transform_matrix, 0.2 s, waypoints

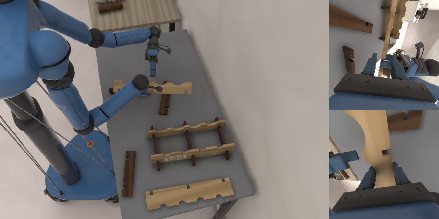R 456 -86 152, 25 43 -87, -44 -75 -50, 49. L 533 -43 186, -43 -75 -50, -25 -43 87, 41. Base. Camera 76 -939 1383, 28 47 -84, 87 -49 2
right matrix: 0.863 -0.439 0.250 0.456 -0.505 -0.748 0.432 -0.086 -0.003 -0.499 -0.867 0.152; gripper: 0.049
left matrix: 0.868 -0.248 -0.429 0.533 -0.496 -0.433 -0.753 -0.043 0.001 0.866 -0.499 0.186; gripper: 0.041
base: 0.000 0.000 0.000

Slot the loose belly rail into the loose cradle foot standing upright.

right matrix: 0.863 -0.437 0.253 0.455 -0.505 -0.747 0.433 -0.086 0.000 -0.501 -0.865 0.153; gripper: 0.037
left matrix: 0.865 -0.259 -0.431 0.518 -0.502 -0.438 -0.745 -0.069 0.004 0.861 -0.509 0.170; gripper: 0.030
